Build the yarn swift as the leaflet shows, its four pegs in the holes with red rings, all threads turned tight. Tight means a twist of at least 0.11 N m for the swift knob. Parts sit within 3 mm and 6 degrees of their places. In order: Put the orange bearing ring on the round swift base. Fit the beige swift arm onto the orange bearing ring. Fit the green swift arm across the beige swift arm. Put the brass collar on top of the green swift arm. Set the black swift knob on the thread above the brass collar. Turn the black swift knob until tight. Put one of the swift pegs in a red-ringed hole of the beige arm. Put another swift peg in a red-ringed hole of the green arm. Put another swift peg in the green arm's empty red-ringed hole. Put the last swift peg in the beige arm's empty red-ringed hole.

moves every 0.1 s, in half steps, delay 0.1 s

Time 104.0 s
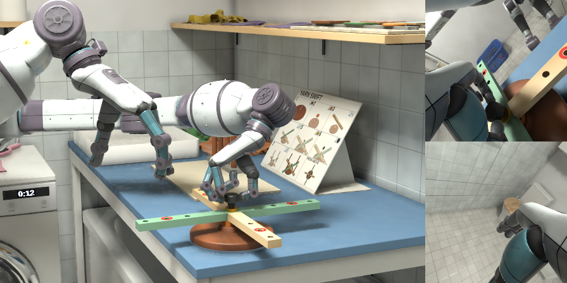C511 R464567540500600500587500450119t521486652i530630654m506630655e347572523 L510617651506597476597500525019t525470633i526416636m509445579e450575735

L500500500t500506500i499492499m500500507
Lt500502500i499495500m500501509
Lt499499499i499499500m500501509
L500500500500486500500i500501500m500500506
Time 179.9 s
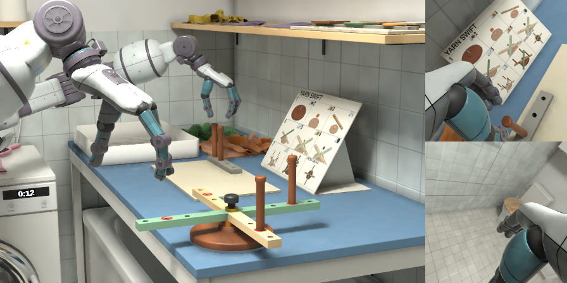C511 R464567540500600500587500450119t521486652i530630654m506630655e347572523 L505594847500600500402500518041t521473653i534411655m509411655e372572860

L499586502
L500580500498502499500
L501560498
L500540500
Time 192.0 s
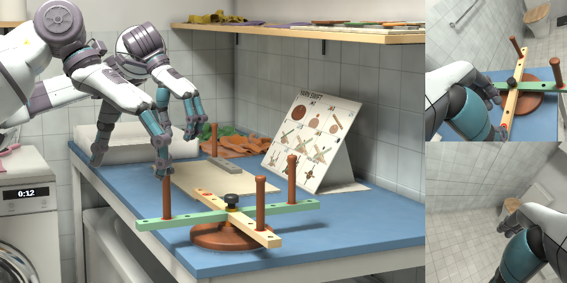C511 R464567540500600500587500450119t521486652i530630654m506630655e347571523 L478580688500600500414500551042t521473653i533411654m509411655e429553811

L513504607e445518574
L513504607e440516573
L513502607e439522571
L512500609e438520565
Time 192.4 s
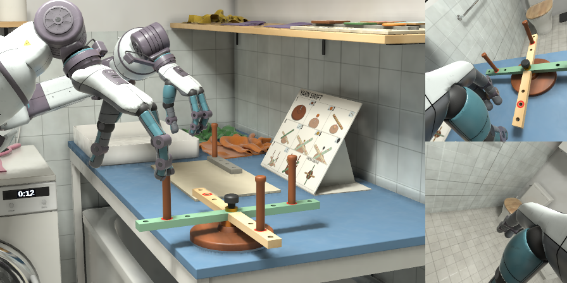C511 R464567540500600500587500450119t521486652i530630654m506630655e348572523 L481581708500600500414500551042t521473653i533411654m509411655e417558828

L512504609e440522559
L512502609e441522553
L513502607e442520548
L513502607e442518544
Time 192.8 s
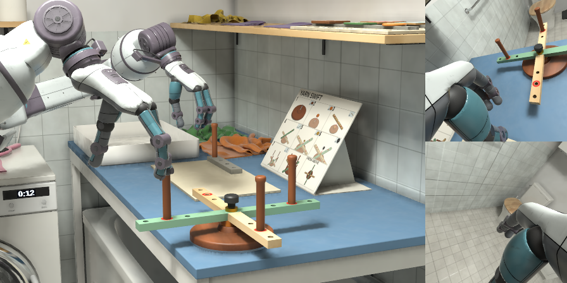C511 R464567540500600500587500450119t521486652i530630654m506630655e347572523 L484581731500600500414500551042t521473653i533411654m509411655e404562841

L512502609e442514539
L512504609e443514538
L512502609e447514533
L513504607e451514529
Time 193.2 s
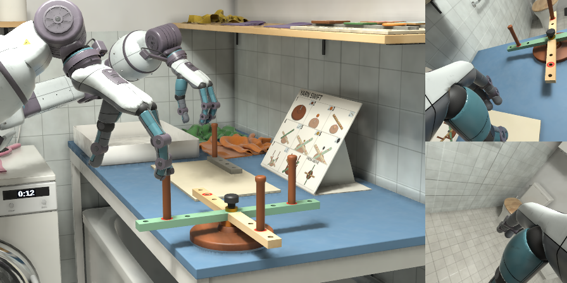C511 R464567540500600500587500450119t521486652i530630654m506630655e347571523 L487582757500600500414500551042t521473653i533411654m509411655e392566850

L515502608e454510525
L513502607502500501500
L512502609
L510504608
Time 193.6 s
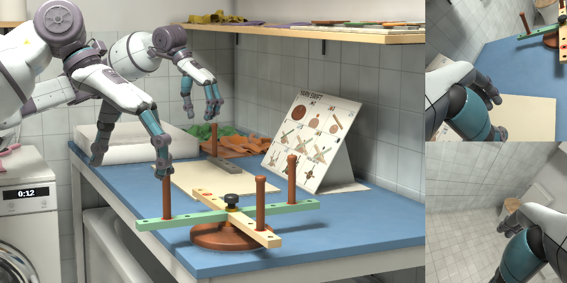C511 R464567540500600500587500450119t521486652i530630654m506630655e347571523 L490582780500600500414500551042t521473653i533411654m509411655e382569855

L512504609
L513502607e473500514
L513504607
L513502607
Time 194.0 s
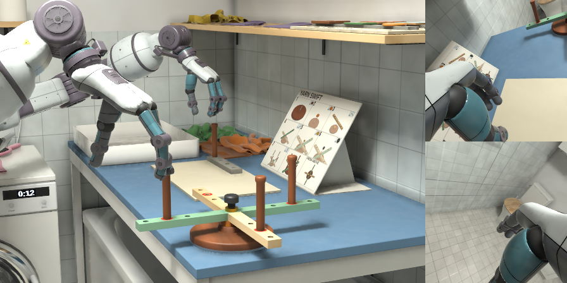C511 R464567540500600500587500450119t521486652i530630654m506630655e347571523 L492583803500600500414500551042t521473653i533411654m509411655e375571859

L512502609
L512502609
L513504607e499498502
L513504607e503494499
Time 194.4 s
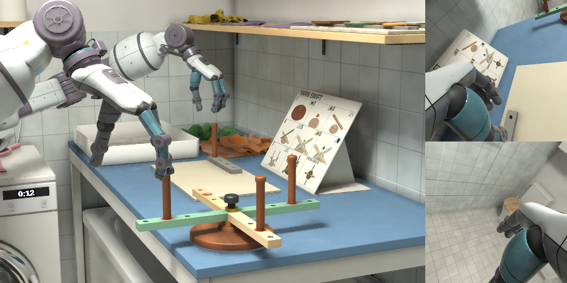C511 R464567540500600500587500450119t521486652i530630654m506630655e347572523 L495584826500600500414500551042t521473653i533411654m509411655e372572860

L512502606e511494497
L512504606e515496495
L511508596e518496494
L510516582
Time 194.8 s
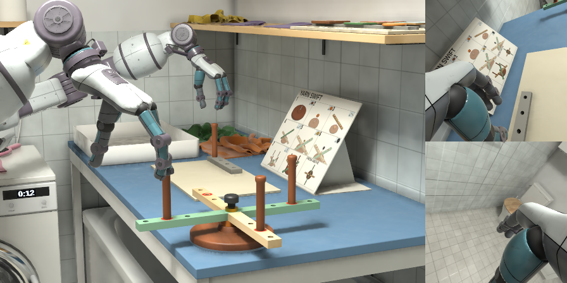C511 R464567540500600500587500450119t521486652i530630654m506630655e347572523 L498585849500600500414500551042t521473653i533411654m509411655e374571859

L507524554503500499500
L503528525
L503520507
L502508501
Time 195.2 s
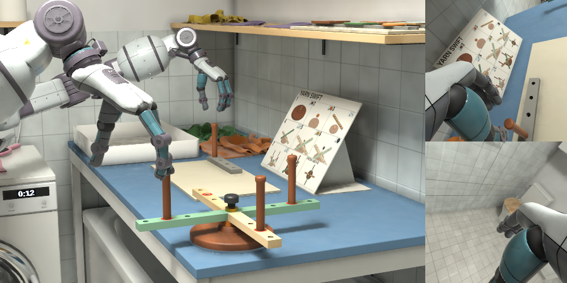C511 R464567540500600500587500450119t521486652i530630654m506630655e347572523 L499589861500600500414500551042t521473653i533411654m509411655e376572858

hold
hold
L500518500
L502540501
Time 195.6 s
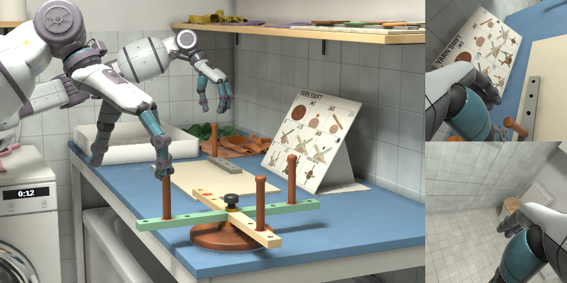C511 R464567540500600500587500450119t521486652i530630654m506630655e347572523 L500590862500600501414500551042t521473653i533411654m509411655e376572858

L502566501
L502580501
L500584500e483516508
L501578498
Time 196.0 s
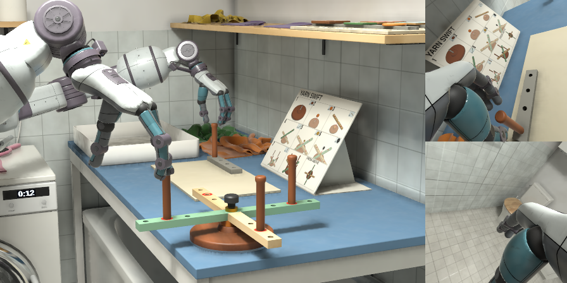C511 R464567540500600500587500450119t521486652i530630654m506630655e347572523 L500600862500600501414499551042t521473653i533411654m509411655e373576860

L500560500
L500542500
L500518500
hold
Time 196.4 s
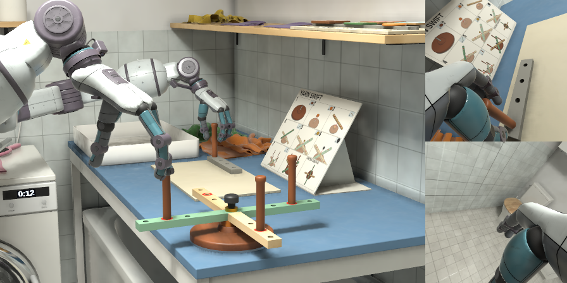C511 R464567540500600500587500450119t521486652i530630654m506630655e347572523 L500616862500600501414499551042t521473653i533411654m509411655e371578861

hold
L500500500
hold
Lt501495500i500503500m500504500
Lt501492500i500506500m500508500
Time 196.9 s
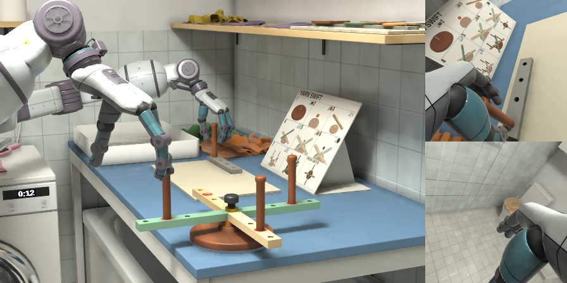C511 R464567540500600500587500450119t521486652i530630654m506630655e347572523 L500616862500600501414500551042t521473653i533411654m509411655e370579861

Lt500489500i500509500m500510500
Lt500489500i500510500m500511500
Lt500491500i500511500m500506500
Lt500496500i500505500m500506500
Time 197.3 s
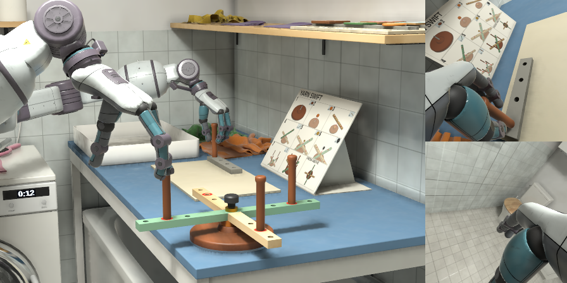C511 R464567540500600500587500450119t521486652i530630654m506630655e347572523 L500616862500600501414500551020t521462654i533421655m509422655e370579861

Lt500500499
Lt501493498i500503499m500503499
Lt501486496i499506498m500505497
Lt502483495i499508497m499506496
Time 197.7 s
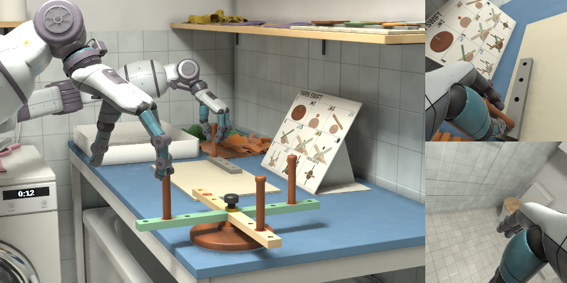C511 R464567540500600500587500450119t521486652i530630654m506630655e347572523 L500616862500600501414500551012t521459653i534425655m509427655e370579861

Lt502490497i499506498m500503498
Li499508498m500504499
Lm500503500
Lm500503499
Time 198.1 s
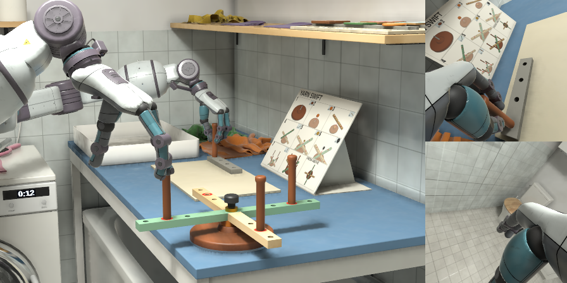C511 R464567540500600500587500450119t521486652i530630654m506630655e347572523 L500616862500600501414500551008t521455653i534425655m509429653e370579861

Lt501492498i498507498m500502499
L500490500t501493498i498506498m500501499
L500472500t501494498
L500452493i499505498
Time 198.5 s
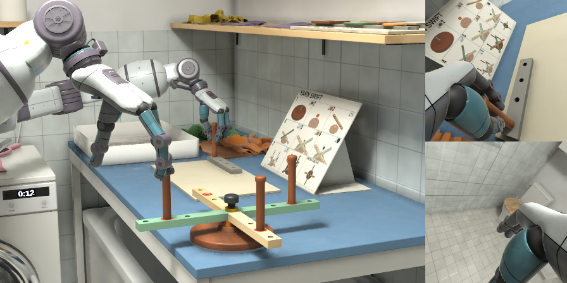C511 R464567540500600500587500450119t521486652i530630654m506630655e347572523 L500615862500600501414500551008t521456653i534425655m509429653e371579861

L498436477m500501500
L497438451t502493498
L498452423t502492498i499506498e497486501
L498472402t502491498i498507498m500502499e492488502
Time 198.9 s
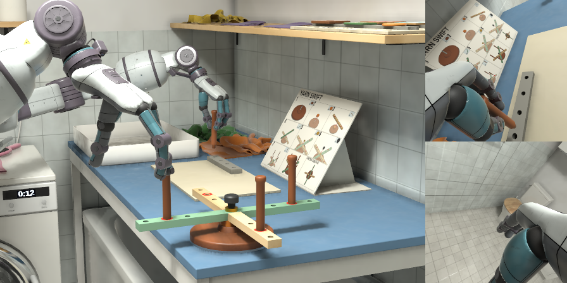C511 R464567540500600500587500450119t521486652i530630654m506630655e347572523 L500603855500600501414500551008t521456653i534425655m509429654e372576860

L497482395t502489497i498508498
L496490394m500503499
L496492394i498509497
L496492394
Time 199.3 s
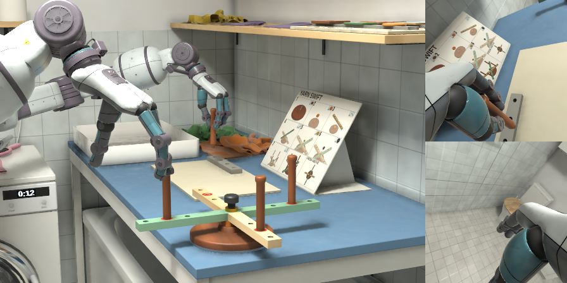C511 R464567540500600500587500450119t521486652i530630654m506630655e347571523 L499599832500600501414499551008t521455653i534425655m509429654e371575860

L497492395t502491497i499507497m500502499e515494495
L498490393i499507498e519492493
L497490392t502492498m500501500e525494490
L497490392t502490497i498508497m500502499e528494489
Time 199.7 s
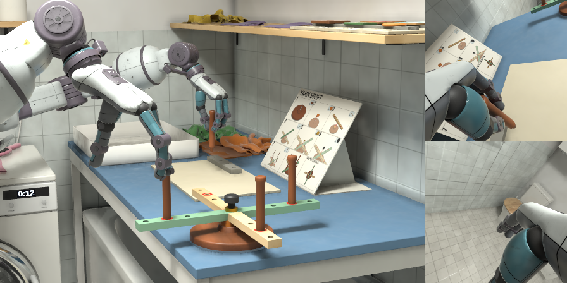C511 R464567540500600500587500450119t521486652i530630654m506630655e347572523 L498597810500600501414499551008t521455653i534425655m509429654e374574859

L497492395e529492487
L496492394497500501500t502491497
L498490393t502490497
L497492392t503489496i499509497
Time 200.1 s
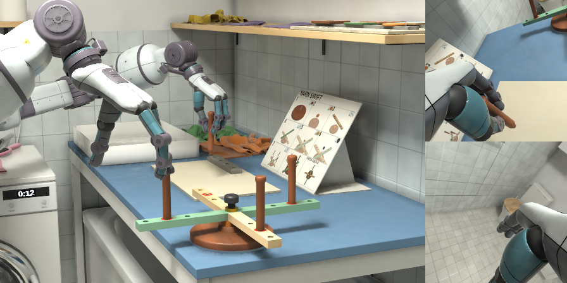C511 R464567540500600500587500450119t521486652i530630654m506630655e347571523 L497595787499600500414499551008t521455653i533425654m509430653e381573856

L497490392498500499500t503487496m500503499e545488476
L497490395i498510497e547484473
L496490394t503487496e552488469
L496490394e554488466
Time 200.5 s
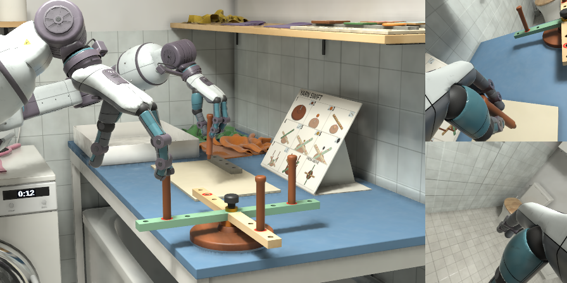C511 R464567540500600500587500450119t521486652i530630654m506630655e347571523 L496594764500600500414500551007t521455652i534425654m509429654e391571851

L496492394e558486461
L498490393e556482459
L498492393
L496490394
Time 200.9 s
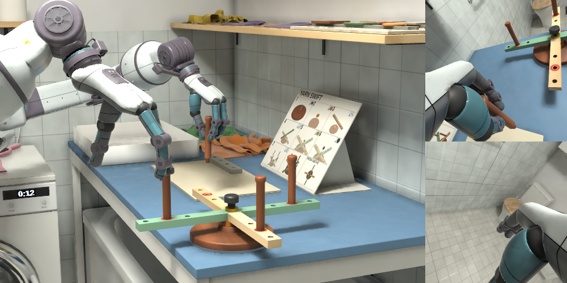C511 R464567540500600500587500450119t521486652i530630654m506630655e347572523 L496592742500600500414500551007t522455652i534425655m509429654e403568843

L496492394t502490497m500502499
L496492394t502491498i499509498m500501500e560484441
L497492392498500499500t502490497i498509497m500502499e558480437
L497490392t502492498i498508497m500501500e554476437
